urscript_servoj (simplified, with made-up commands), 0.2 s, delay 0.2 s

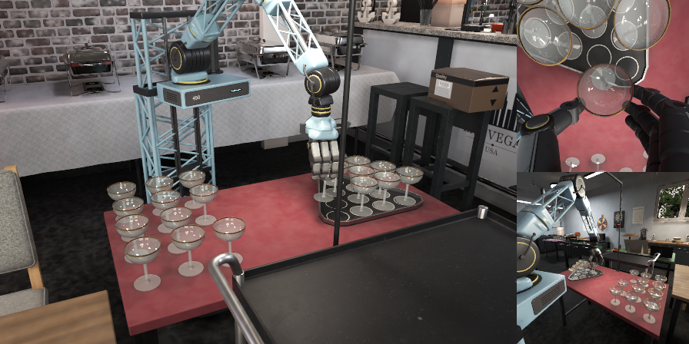R joints 2 46 3 94 -4 41 33, 779 6 157, 0 0 -100, 87 -50 0, 63, tips 0 -42 176, 30 53 178, 0 45 178, -30 54 178. Torso joints 550. Base. Camera 1633 -997 689, -70 61 -39, 66 75 -1
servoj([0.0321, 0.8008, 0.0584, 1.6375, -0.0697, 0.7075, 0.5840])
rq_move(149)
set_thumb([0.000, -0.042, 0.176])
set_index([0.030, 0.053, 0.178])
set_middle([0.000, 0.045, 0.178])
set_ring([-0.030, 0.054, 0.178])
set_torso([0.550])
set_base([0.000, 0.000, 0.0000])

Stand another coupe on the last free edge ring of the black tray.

servoj([-0.0305, 0.8300, 0.0517, 1.6092, -0.0539, 0.7006, 0.6527])
rq_move(174)
set_thumb([0.000, -0.034, 0.175])
set_index([0.030, 0.047, 0.178])
set_middle([0.000, 0.041, 0.178])
set_base([0.000, 0.000, 0.0001])
